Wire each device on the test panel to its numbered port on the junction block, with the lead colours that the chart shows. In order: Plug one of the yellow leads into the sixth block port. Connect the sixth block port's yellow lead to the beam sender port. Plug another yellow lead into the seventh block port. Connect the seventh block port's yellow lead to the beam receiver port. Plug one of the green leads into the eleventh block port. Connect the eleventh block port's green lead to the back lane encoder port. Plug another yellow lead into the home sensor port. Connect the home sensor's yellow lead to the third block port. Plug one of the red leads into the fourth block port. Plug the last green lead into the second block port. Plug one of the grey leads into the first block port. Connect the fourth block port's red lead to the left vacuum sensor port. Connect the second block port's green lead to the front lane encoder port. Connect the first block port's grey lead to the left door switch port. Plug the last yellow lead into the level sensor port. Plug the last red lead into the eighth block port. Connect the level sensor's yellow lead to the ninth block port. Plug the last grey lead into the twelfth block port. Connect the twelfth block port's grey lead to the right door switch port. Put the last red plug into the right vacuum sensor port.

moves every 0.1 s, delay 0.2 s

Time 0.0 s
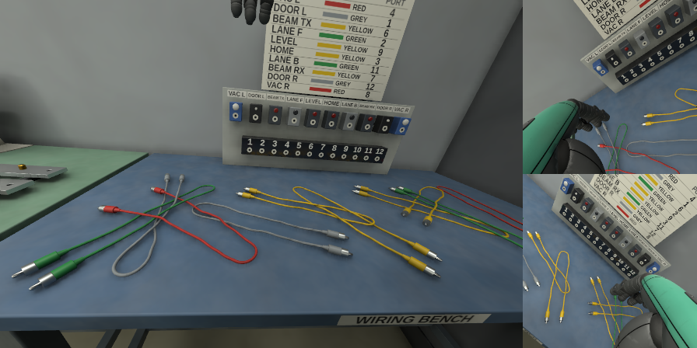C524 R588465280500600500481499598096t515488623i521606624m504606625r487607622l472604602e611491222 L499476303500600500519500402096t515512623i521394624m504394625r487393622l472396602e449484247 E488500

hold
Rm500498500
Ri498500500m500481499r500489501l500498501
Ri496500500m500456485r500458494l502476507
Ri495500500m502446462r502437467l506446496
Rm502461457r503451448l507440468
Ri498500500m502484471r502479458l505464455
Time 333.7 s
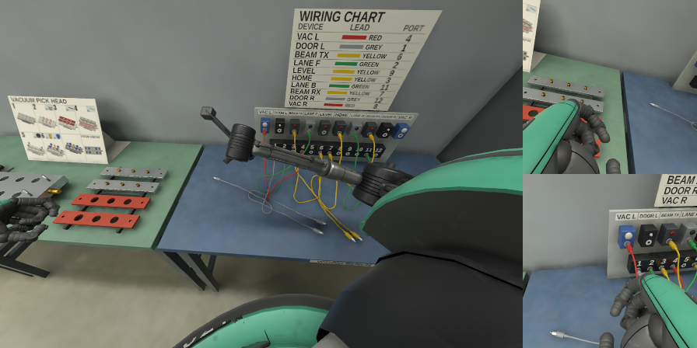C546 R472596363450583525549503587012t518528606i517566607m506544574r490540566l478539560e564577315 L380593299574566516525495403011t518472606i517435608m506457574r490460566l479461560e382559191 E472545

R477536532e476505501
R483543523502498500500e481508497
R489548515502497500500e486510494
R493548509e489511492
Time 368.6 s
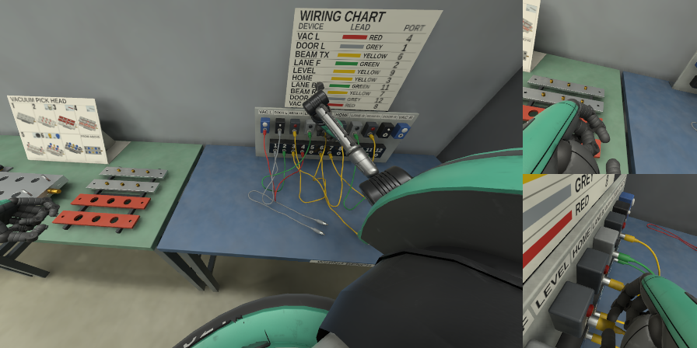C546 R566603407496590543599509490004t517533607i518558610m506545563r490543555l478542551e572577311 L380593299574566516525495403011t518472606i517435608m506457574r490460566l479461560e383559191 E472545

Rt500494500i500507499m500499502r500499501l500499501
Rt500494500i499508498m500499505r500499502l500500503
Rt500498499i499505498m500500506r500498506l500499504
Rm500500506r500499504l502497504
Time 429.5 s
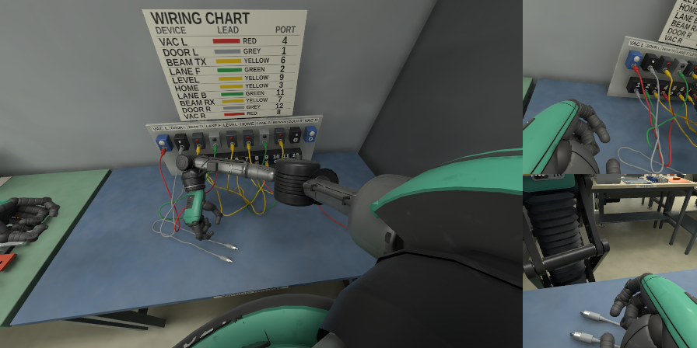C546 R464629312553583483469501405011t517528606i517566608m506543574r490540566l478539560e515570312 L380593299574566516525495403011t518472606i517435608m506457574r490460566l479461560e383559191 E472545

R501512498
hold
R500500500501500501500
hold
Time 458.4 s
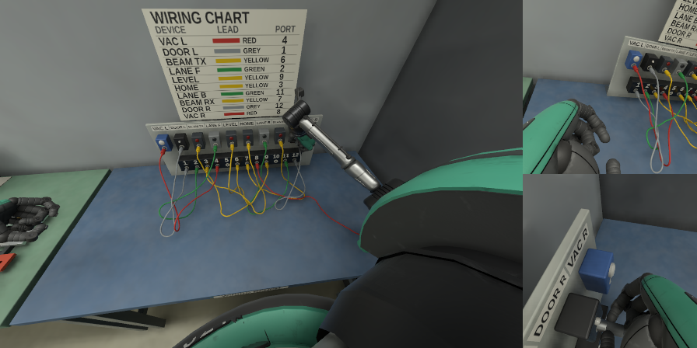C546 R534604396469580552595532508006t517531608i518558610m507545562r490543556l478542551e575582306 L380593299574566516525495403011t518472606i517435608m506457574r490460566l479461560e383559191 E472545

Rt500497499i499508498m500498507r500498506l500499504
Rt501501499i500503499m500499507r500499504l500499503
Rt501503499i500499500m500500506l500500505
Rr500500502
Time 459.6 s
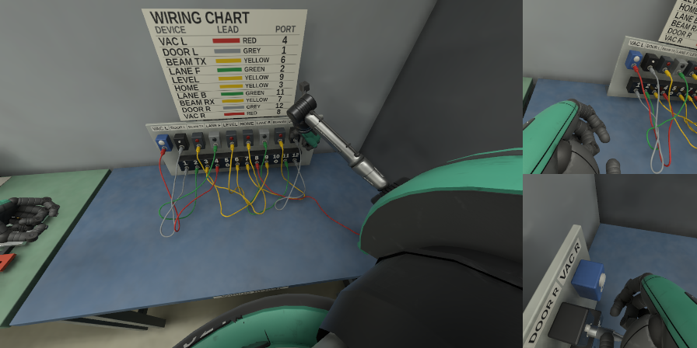C546 R538596390469580552594532508012t517529606i517566608m507544574r490541565l479539560e583579303 L380593299574566516525495403011t518472606i517435608m506457574r490460566l479461560e383559191 E472545

R520495473503477498500
R520499473504474498500
R519500473504472499500
R519501474504472500500
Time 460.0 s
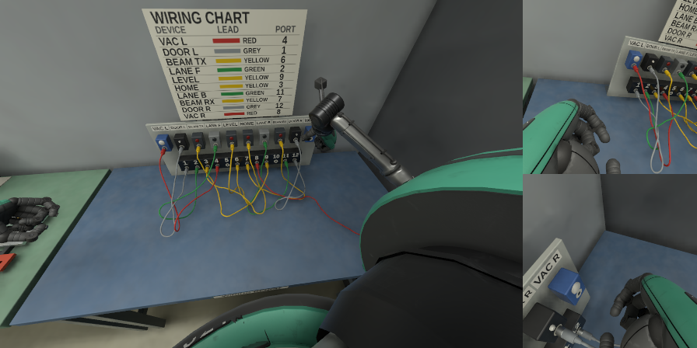C546 R545592378458578546590529533012t517529606i517566608m507544574r490541566l479539560e599576287 L380593299574566516525495403011t518472606i517435608m506457574r490460566l479461560e383559191 E472545

R519502476504473499500
R518504477504473499500
R516505478503472500500
R514507480502472500500e505496466
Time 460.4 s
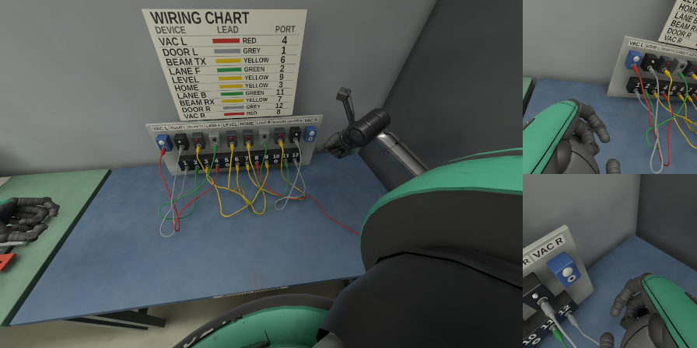C546 R552592367444577531570525567012t517529606i517566608m507544574r490541566l479539560e605579265 L380593299574566516525495403011t518472606i517435608m506457574r490460566l479461560e383559191 E472545

R512508482501473499500
R510509484501472499500
R508510485501472499500
R506511486500472498500
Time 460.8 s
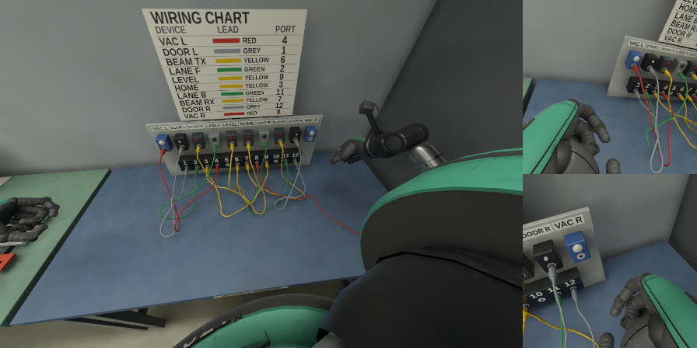C546 R557595358437577509539522589012t517529606i517566608m507544574r490541566l479539560e607577254 L380593299574566516525495403011t518472606i517435608m506457574r490460566l479461560e382559191 E472545

R504512487500472498500
R503513487500472497500
R503514487500472497500
R502514487500472497500
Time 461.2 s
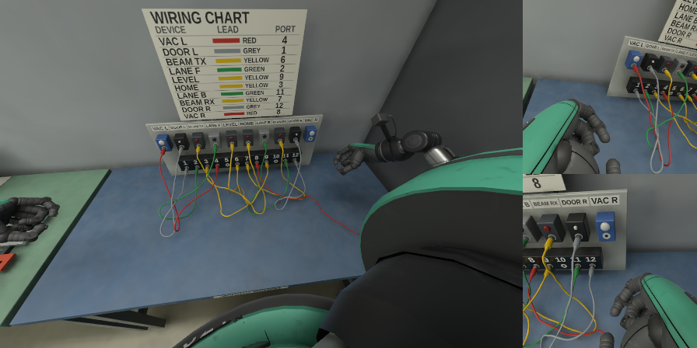C546 R560600352440579485502521598012t517529606i517566608m507544574r490541566l479539560e609575255 L380593299574566516525495403011t518472606i517435608m506457574r490460566l479461560e383559191 E472545

R502514487501472497500
R502513487501472497500
R502513487501472497500e505490516
R502513487502472497500
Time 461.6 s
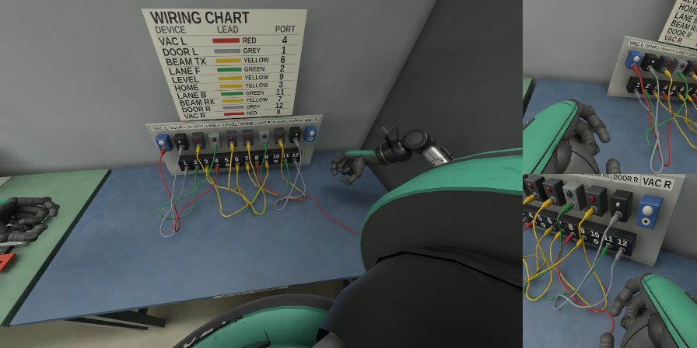C546 R562606345455581464464520591012t517529606i517566608m507544574r490541566l479539560e610573260 L380593299574566516525495403011t518472606i517435608m506457574r490460566l479461560e383559191 E472545

R503513487502472498500
R504513487502472499500
R505513487502472499500
R507512487502473500500
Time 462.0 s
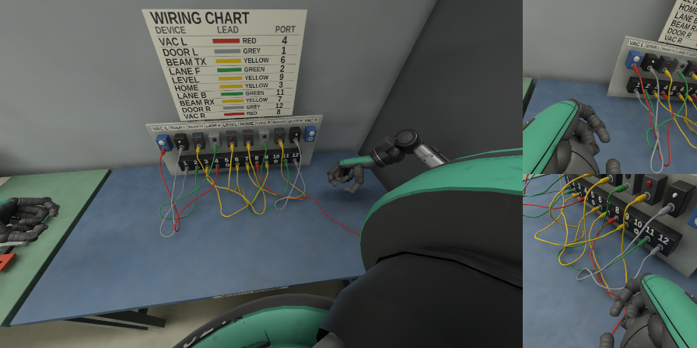C546 R563612339475584452432520570012t517529606i517566608m507544574r490541566l479539560e611570266 L380593299574566516525495403011t518472606i517435608m506457574r490460566l479461560e383559191 E472545

R509512487502473501500
R510512487502472502500
R512511487501472502500e502490514
R515511487500473503500
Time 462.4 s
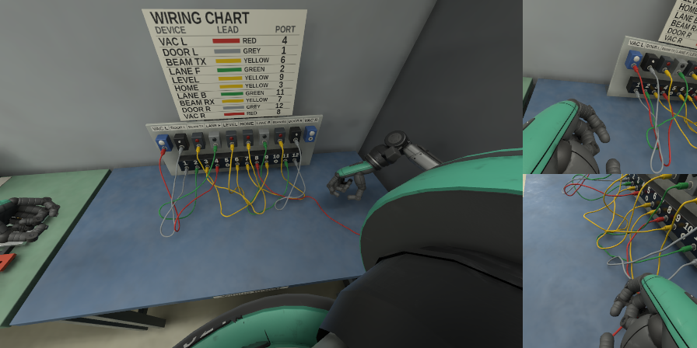C546 R567618334495586448410518539012t517529606i517566608m507544574r490541566l479539560e611568272 L380593299574566516525495403011t518472606i517435608m506457574r490460566l479461560e383559191 E472545

R516511488499473504500
R518510489499472504500
R519509489498472504500
R520510488497473504500e502481518
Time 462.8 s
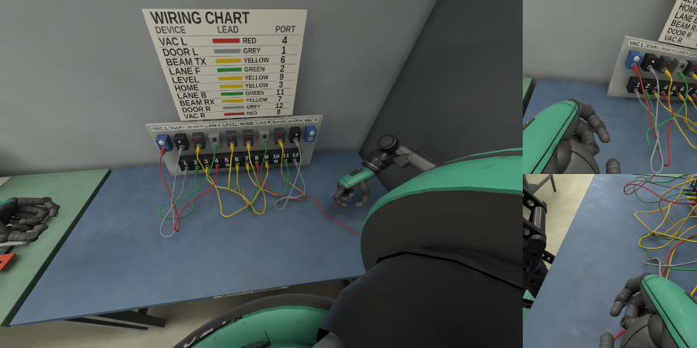C546 R574623328512586450401514500012t517529606i517566608m507544574r490541566l479539560e612564277 L380593299574566516525495403011t518472606i517435608m506457574r490460566l479461560e383559191 E472545

R520510488497473503500e503475519
R521510488497473503500e501474521
R520510488497473503500e499479518
R520509488496473502500e498481516
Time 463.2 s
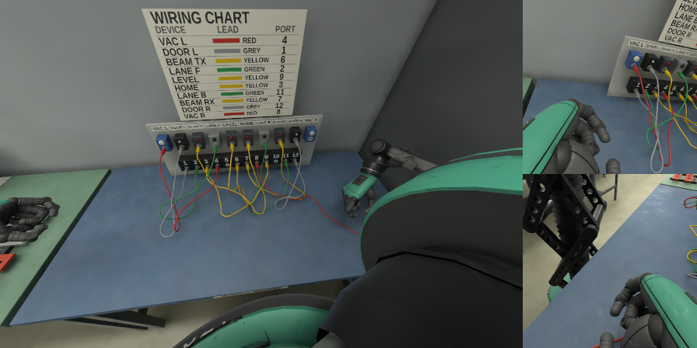C546 R583627324527585455408508461012t517529606i517566608m507544574r490541566l479539560e612556285 L380593299574566516525495403011t518472606i517435608m506457574r490460566l479461560e383559191 E472545

R520510488496473502500e497484515
R521510488496473502500e497490511
R520509489496474501500
R512505492497483500500
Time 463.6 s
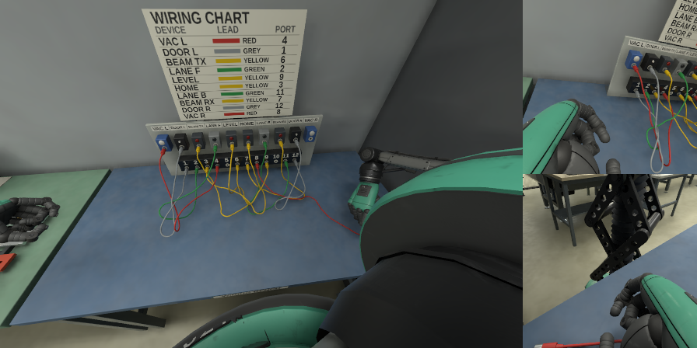C546 R593631319541584463430503428012t517529606i517566608m507544574r490541566l479539560e611549291 L380593299574566516525495403011t518472606i517435608m506457574r490460566l479461560e383559191 E472545

R504502497
hold
hold
R508506494500498500500
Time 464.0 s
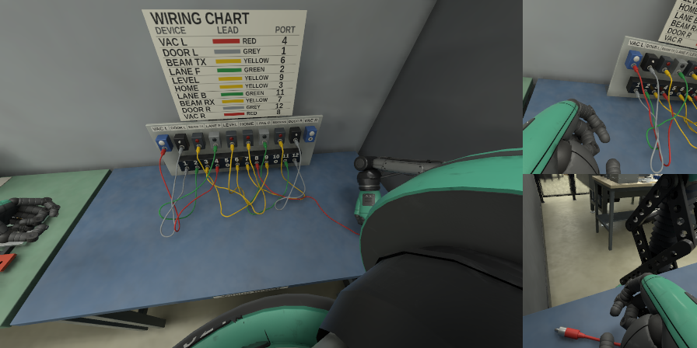C546 R597634317547583470446500416012t517529606i517566608m507544574r490541566l479539560e611550291 L379593299574566516525495403011t518472606i517435608m506457574r490460566l479461560e383559191 E472545

R517513489500496500500
R521517486500494500500
R521517487500494500500
R520517487500494501500
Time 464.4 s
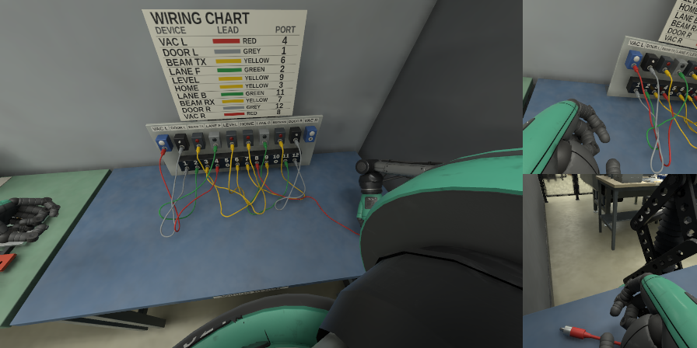C546 R602637314548583471449500414012t517529606i517566608m507544574r490541566l479539560e611548291 L380593299574566516525495403011t518472606i517435608m506457574r490460566l479461560e383559191 E472545

R519516488500495500500
R514515491500497500500
R508514495500498500500
R503513498
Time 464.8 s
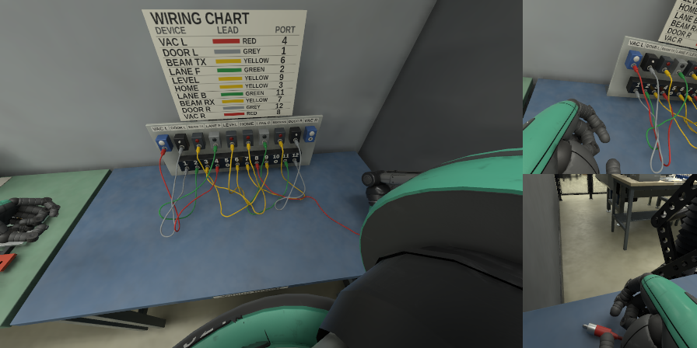C546 R610644309550583475456500410012t517529606i517566608m507544574r490541566l479539560e612550289 L380593299574566516525495403011t518472606i517435608m506457574r490460566l479461560e383559191 E472545

R500512499
R499508500
hold
hold
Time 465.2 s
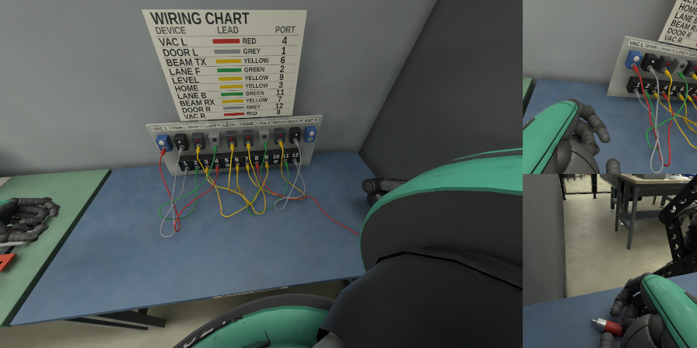C546 R611650308550583476457499410012t517529606i517566608m507544574r490541566l479539560e611556287 L380593299574566516525495403011t518472606i517435608m506457574r490460566l479461560e383559191 E472545

Rt500503500i500497500
Rt500505500i501495500
Ri501495500
Ri501495500
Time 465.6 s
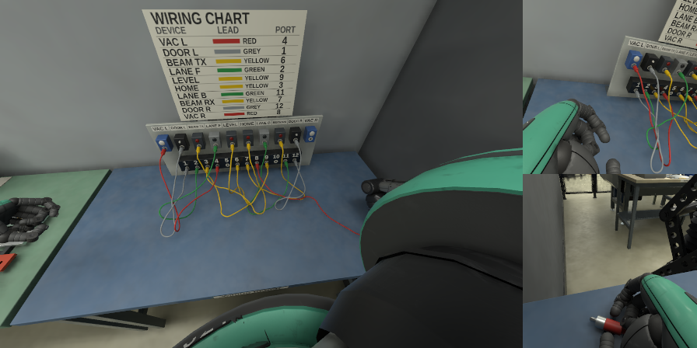C546 R611650308550583476457500410009t517530606i517564608m507544574r490541566l479539560e611556287 L380593299574566516525495403011t518472606i517435608m506457574r490460566l479461560e383559191 E472545

Ri500495500
Rt500498500i500495500
Rt501502499i501496498
Rt501511495i502490494m500500497r500500498l500500498
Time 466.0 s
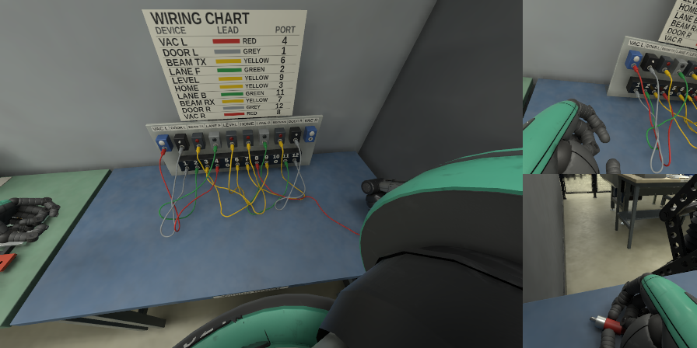C546 R611650308550583476457500410004t517533606i518559609m507544574r490541566l479539560e611556287 L380593299574566516525495403011t518472606i517435608m506457574r490460566l479461560e383559191 E472545

Rt502518491i503484490r500500497
Rt502519490i503483489m500500497r500500497l501500497
Rt502517491i503484490m500500497r500500497
Rt502513494i502488493m500500497r500500497l501501498
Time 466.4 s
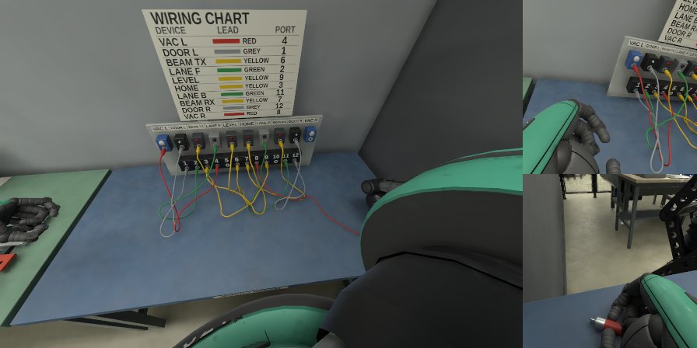C546 R611650308550583476457500410002t518534606i519557608m507544572r490540564l479539558e611556287 L380593299574566516525495403011t518472606i517435608m506457574r490460566l479461560e383559191 E472545

Rt501509496i501491495m500500497r500500497l500500498
Rm500500497r500500497l500500498
R500499500m500500497l500500498
R500496500m500500497r500501497l500501498
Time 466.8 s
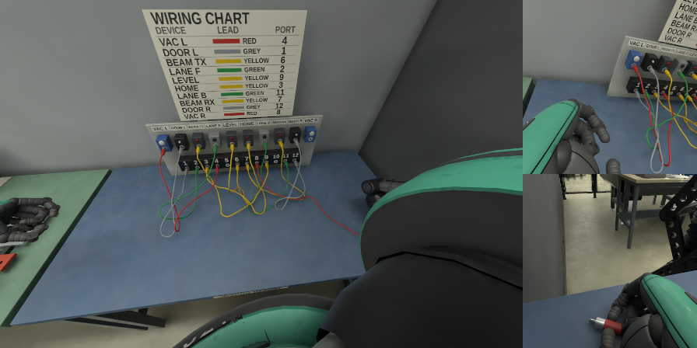C546 R611650308550583476457500410002t517534607i518557608m507544568r490540560l479540555e611556287 L380593299574566516525495403011t518472606i517435608m506457574r490460566l479461560e383559191 E472545

R500492500
R501485500m500500497l500501498
R500480501e499459521
R498479501500499501500t501510495i502490494m500501499r499501499l500501499e485443541
